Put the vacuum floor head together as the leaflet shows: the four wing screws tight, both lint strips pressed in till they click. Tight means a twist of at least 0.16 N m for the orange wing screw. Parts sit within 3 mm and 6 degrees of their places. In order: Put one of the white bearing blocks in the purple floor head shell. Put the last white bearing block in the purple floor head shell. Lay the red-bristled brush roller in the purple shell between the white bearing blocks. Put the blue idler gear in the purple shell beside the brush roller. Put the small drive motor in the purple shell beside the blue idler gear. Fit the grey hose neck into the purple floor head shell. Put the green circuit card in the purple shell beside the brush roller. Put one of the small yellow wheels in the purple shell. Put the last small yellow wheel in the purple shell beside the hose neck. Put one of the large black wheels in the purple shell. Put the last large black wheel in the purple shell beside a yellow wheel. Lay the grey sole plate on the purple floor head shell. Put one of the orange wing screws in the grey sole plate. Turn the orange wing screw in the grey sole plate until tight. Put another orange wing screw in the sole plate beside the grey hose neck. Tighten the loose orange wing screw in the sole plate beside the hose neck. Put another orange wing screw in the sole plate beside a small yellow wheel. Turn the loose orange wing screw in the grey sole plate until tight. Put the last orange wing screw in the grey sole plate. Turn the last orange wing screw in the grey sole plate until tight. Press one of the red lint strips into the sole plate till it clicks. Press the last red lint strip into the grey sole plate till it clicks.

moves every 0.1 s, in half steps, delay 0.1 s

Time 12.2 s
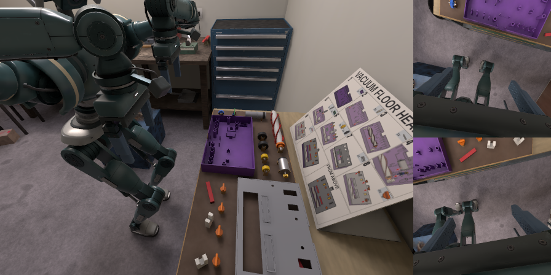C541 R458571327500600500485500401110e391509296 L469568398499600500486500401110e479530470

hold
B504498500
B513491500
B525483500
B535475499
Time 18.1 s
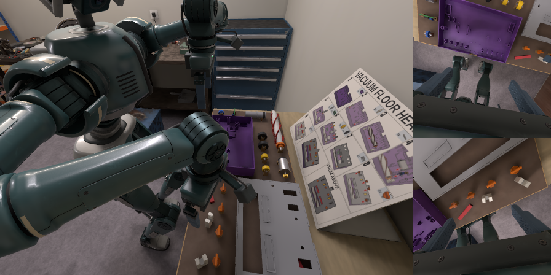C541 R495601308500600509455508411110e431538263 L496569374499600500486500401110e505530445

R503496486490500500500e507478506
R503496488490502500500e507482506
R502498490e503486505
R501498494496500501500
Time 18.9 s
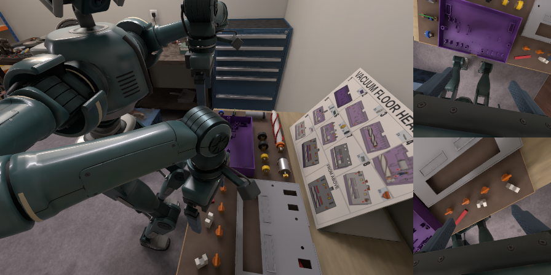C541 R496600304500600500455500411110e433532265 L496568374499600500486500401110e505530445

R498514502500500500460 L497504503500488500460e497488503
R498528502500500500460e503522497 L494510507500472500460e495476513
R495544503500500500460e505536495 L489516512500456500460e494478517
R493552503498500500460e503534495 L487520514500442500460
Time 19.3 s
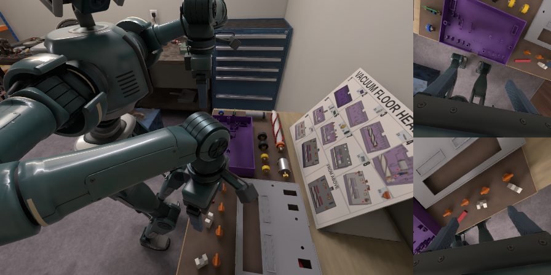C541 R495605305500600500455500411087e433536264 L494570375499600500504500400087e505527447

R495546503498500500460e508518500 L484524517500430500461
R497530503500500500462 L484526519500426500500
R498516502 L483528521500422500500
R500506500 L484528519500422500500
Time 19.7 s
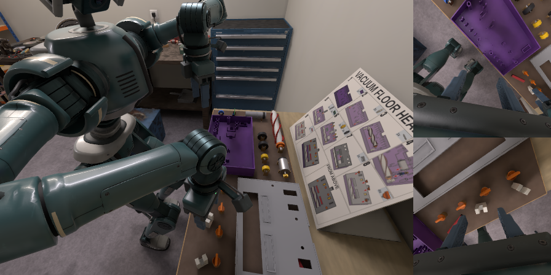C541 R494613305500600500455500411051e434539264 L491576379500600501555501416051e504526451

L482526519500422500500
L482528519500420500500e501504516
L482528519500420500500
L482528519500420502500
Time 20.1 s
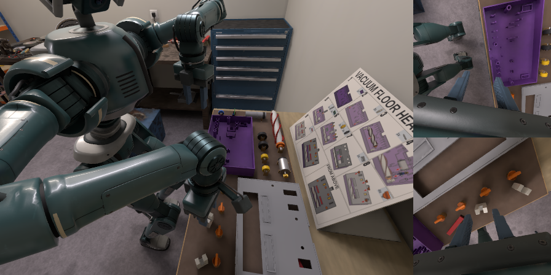C541 R494613305500600500455500411040e434539264 L487582383500600501592501460048e504526455

L484526519500422500500
L482528519500420500500
L482526519500422500500
L484526519500422500500
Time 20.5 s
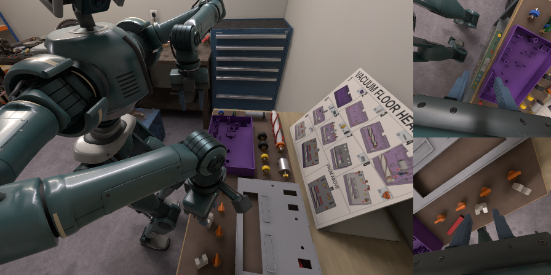C541 R494613305500600500455500411040e434539264 L483588386499600500599501517048e504525457

L484526519500422500500
L482528519500422500500e494484507
L482528519500422500500e495486505
L482526519500420500500
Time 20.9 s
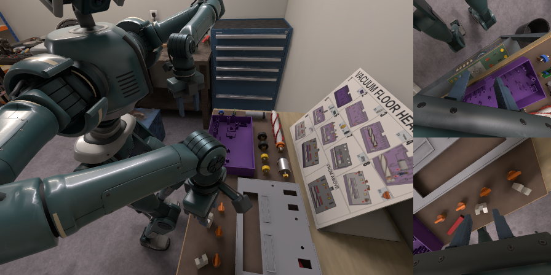C541 R494613305500600500455500411040e434539264 L480593390500600500578500562048e503523459

L481526521500420500500
L483526521500422500500
L482528519500420500500
L482528519500420500500
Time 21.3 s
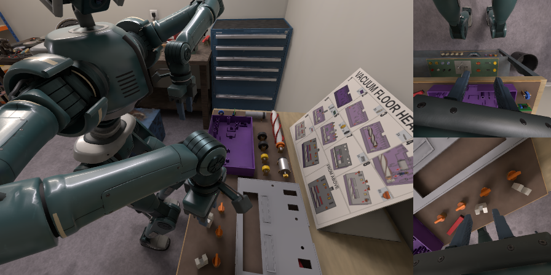C541 R494613305500600500455500411040e434539264 L476599395500600500524500597048e502521460

L482526519500422500500e497490497
L484526519500422500500e497490497
L484524517502430500500e495486493
L486520515502442500500e493484492
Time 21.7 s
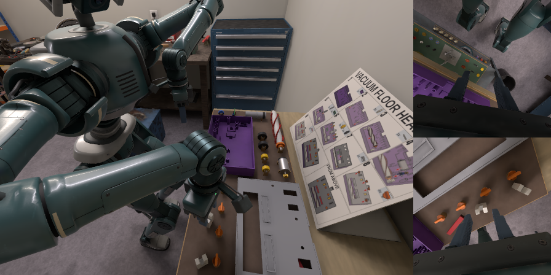C541 R494613305500600500455500411040e434539264 L472604398500600500475500597048e502520460

L492514510500458500500e495488495
L492510507500472500500
L497504503500484500500
hold
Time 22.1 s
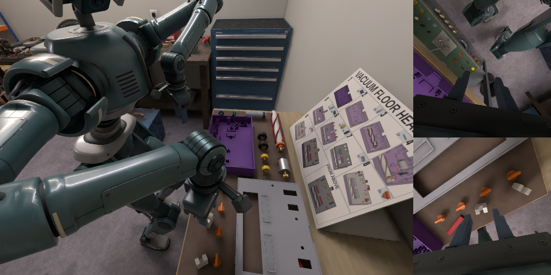C541 R494613305500600500455500411040e434539264 L470607400500600501449499586048e501518458

L500500500
hold
R500502500
R500510500
R500520502500498500500
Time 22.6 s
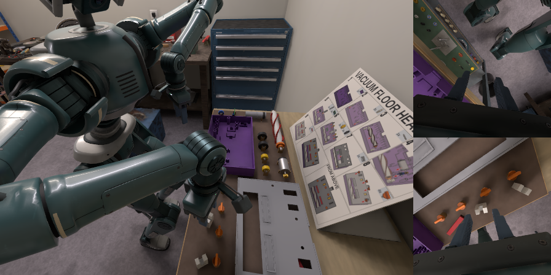C541 R494614305500600500455500411040e435539264 L470607400500600501448499585048e501518458

R500526502
R500526500500498500500
R500520500e500512498
R500512500500500500481e498514498
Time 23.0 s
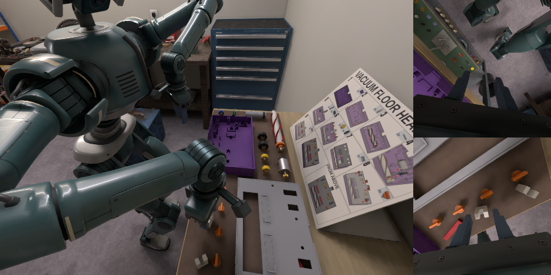C541 R494619305500600500456500410040e436541264 L470607400500600501448499585048e501518458

Re497508497
R500502500
hold
hold
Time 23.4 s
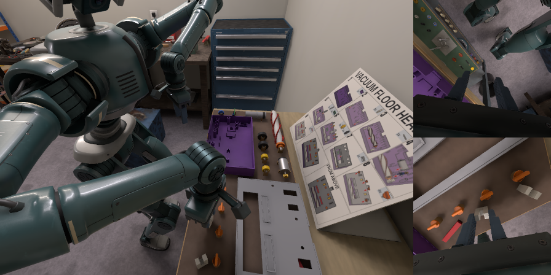C541 R494619305500600500456500410025e436542264 L470607400500600501448499585048e501518459

hold
R500502500500500500495
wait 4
R500486500
R500466500
R500442500
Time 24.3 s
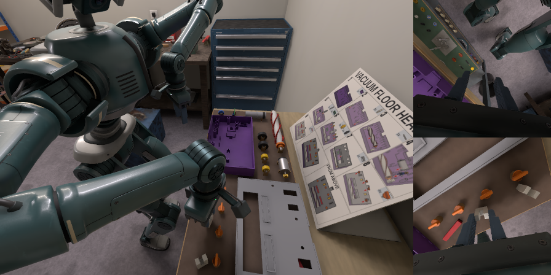C541 R494616305500600500456500410025e435542264 L470607400500600501448499585048e501518458

R499432504
R508448522500508500500
R517470545500516500500
R528484569500524502500
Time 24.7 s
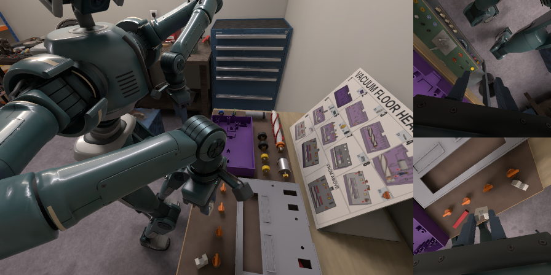C541 R495606309501600500452500412025e434539264 L470607400500600501448499585048e501518458

R536488592500532500500e585466541
R543490612500540500500
R547492623502544498500
R550494627502546498500
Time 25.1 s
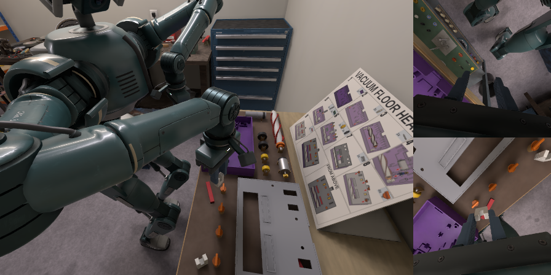C541 R503603329500600499432499427025e452533272 L470607400500600501448499585048e501518458

R549494631502546498500e598478595
R548496629500546500500
R548496627500546498500
R548500627502546498500
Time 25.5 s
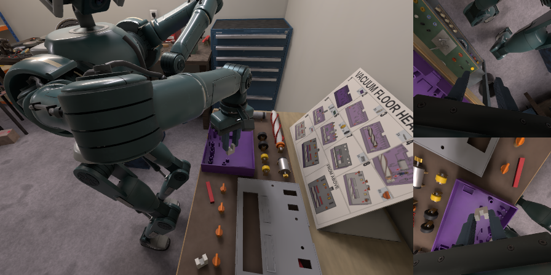C541 R515602359500600498410499457025e477528297 L470607400500600501448499585048e501518458

R550500629502546498500
R549504625500544500500
R549504625500544498500e538508627
R545506616500542498500
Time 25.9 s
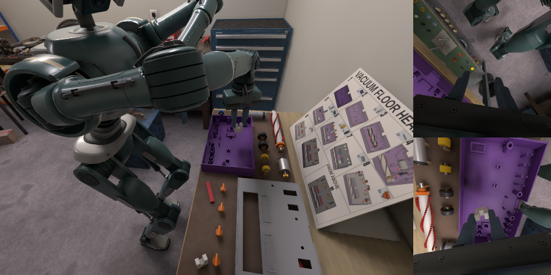C541 R525603386499600499401499488025e488530323 L470607400500600501448499585048e501518458

R541508605500538498500
R534510581502530498500
R526512561502524498500
R518512539500516498500
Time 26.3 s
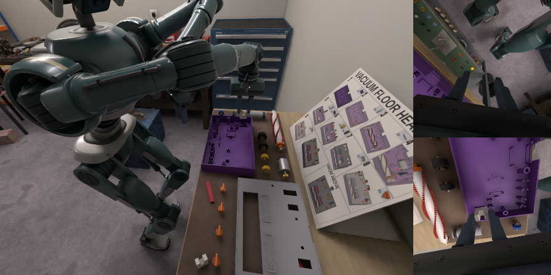C541 R532605405500600499401500512025e490535344 L470607400500600501448499585048e501518458

R512518521500508498500
R507532508500504500500
R502544500
R500540498
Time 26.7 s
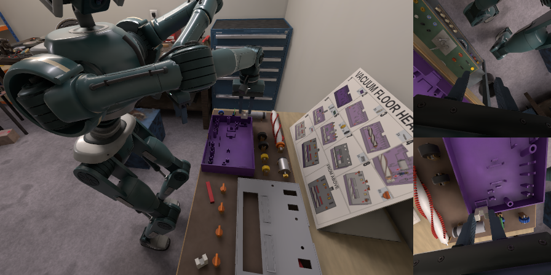C541 R533611408500600499401500516025e491540348 L470607400500600501448499585048e501518458

R500526498
R500514500
hold
hold
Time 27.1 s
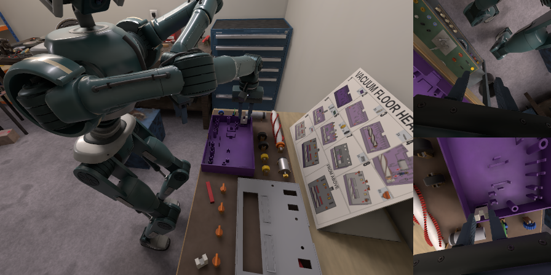C541 R533615408500600499401500516025e491542348 L470607400500600501448499585048e501518459

hold
R500502498
R500504498
R500506498
R500508498
R500508498
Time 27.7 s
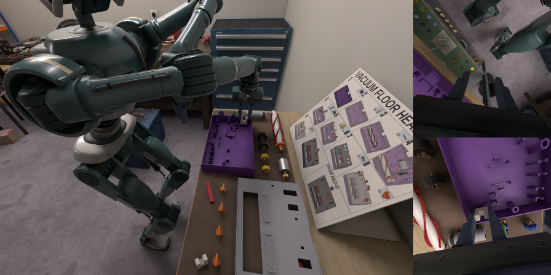C541 R533616407500600499401500516025e491542348 L470607400500600501448499585048e501518459

R500506500
R500508500
R500510500
R500510500
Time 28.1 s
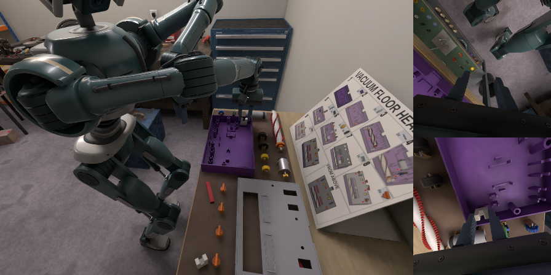C541 R533618407500600499401500516025e491543348 L470607400500600501448499585048e501518459

hold
hold
R500500500
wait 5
R500500500500500500514
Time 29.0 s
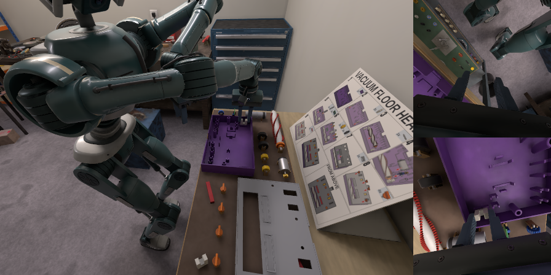C541 R533618407500600499401500516025e491544348 L470607400500600501448499585048e501518458

R500500500500500500506
hold
hold
R500496502
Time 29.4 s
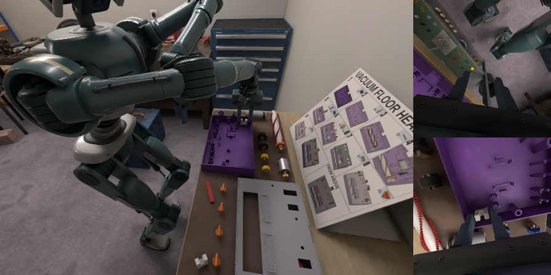C541 R533618407500600499401500516031e491544348 L470607400500600501448499585048e501518458

R500490502
R500482500
R500476498
R496474489500498500500
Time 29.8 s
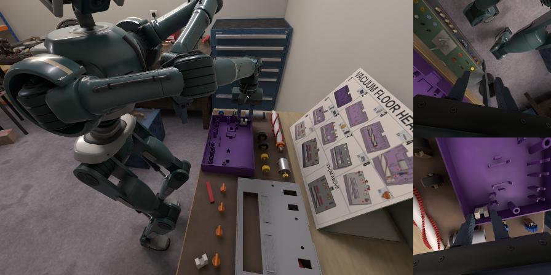C541 R533615407500600499401500516031e491542348 L470607400500600501448499585048e501518459

R488478469500496500500
R480484442500492500505
R473486416500488500500
R467488397500486500500
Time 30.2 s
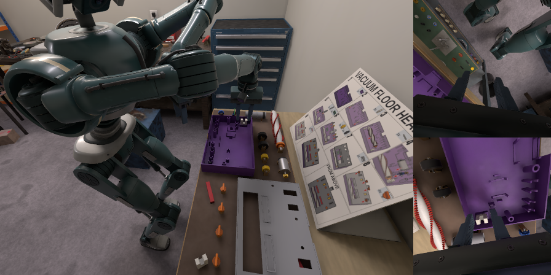C541 R529611396500600499401501510036e491536334 L470607400500600501448499585048e501518459

R460490383500486500500
R456492374498484500500
R454494369500482502500e454476380
R458496372500482502500
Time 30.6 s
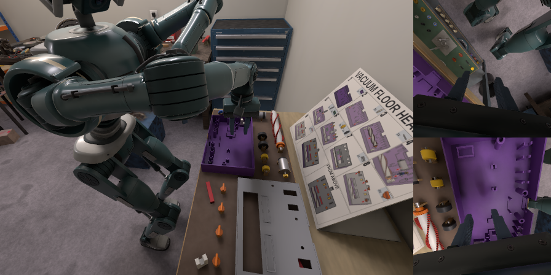C541 R520609370501600500400501498036e484531308 L470607400500600501448499585048e501518459

R456496372498482502500
R454498369498482502500
R456498370500484502500
R457502368500484502500e410506407
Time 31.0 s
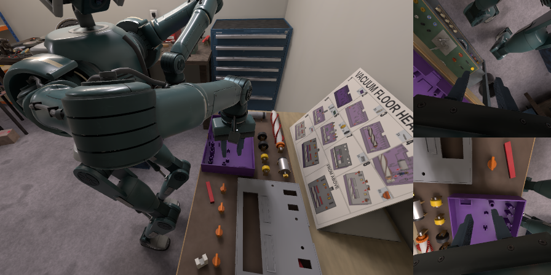C541 R511608344500600500401500486036e468531286 L470607400500600500448499585048e501518459

R454502369498482500500e402508415
R454504369498482500500e398520425
R454504371500484502500e393526434
R454506369500484502500e387530443
